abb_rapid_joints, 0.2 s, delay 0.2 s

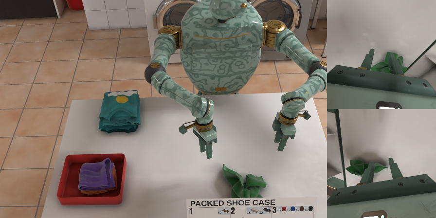R joints 112 15 -95 61 -119 96 79, 682 -94 134, 23 5 -97, -85 -47 -22, 40. L joints 100 34 -73 76 120 -111 -8, 646 199 132, 14 -15 -98, 99 10 13, 40. Torso joints 208. Base. Camera 1751 -129 1455, -70 -8 -71, -3 100 -8
T_ROB_R: MoveAbsJ [112.3,14.7,-94.5,61.3,-119.0,96.4,79.4], vmax, fine, tool0;
T_ROB_R: g_MoveTo 39.6;
T_ROB_L: MoveAbsJ [100.3,33.7,-73.2,75.7,120.3,-111.1,-7.9], vmax, fine, tool0;
T_ROB_L: g_MoveTo 39.6;
Set_torso [208.1];
Set_base [0.0,0.0,0.0];

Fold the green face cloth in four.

T_ROB_R: MoveAbsJ [109.6,13.9,-92.2,63.2,-121.4,95.2,97.6], vmax, fine, tool0;
T_ROB_L: MoveAbsJ [98.7,29.8,-72.8,71.9,115.0,-107.2,-8.9], vmax, fine, tool0;
Set_base [0.0,0.1,0.0];
